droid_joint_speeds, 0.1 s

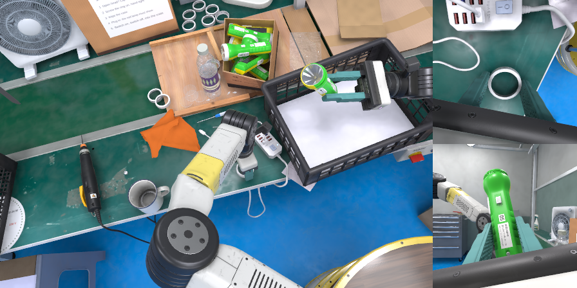R joints 27 63 31 96 74 74 15, 646 64 291, 8 96 25, 96 -14 24, 38. L joints -128 -67 -123 97 -76 62 133, 610 290 15, -1 0 -100, -99 -11 1, 54. Camera 234 335 976, 45 2 -89, -22 -97 -13

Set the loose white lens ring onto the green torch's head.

[0.00, 0.00, 0.00, 0.00, 0.00, 0.00, 0.00, 0.74, 0.06, 0.23, 0.18, 0.07, 0.22, 0.16, -0.07, 0.60]
